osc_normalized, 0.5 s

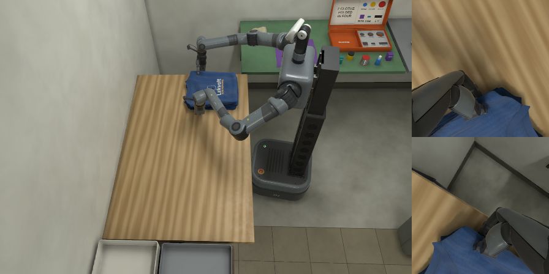R 682 -233 53, -5 84 -54, 3 -54 -84, 3, tips 16 32 124, 24 51 125, 6 52 125, -13 48 121. L 620 60 56, 27 -80 -54, 17 -52 84, 1, tips 16 -33 125, 24 -51 125, 6 -50 125, -13 -48 122. Base. Camera 167 1461 1758, 16 -56 -81, -97 -22 -5

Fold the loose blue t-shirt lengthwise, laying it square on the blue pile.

[-0.003, 0.005, 0.009, 0.000, 0.000, 0.000, 1.00, 0.000, 0.000, 0.000, 0.000, 0.000, 0.000, 0.000, 0.000, 0.000, 0.000, 0.000, 0.000, -0.004, -0.004, 0.005, 0.000, 0.000, 0.000, 1.00, 0.000, 0.000, 0.000, 0.000, 0.000, 0.000, 0.000, 0.000, 0.000, 0.000, 0.000, 0.000, 0.000, 0.000, 0.000]
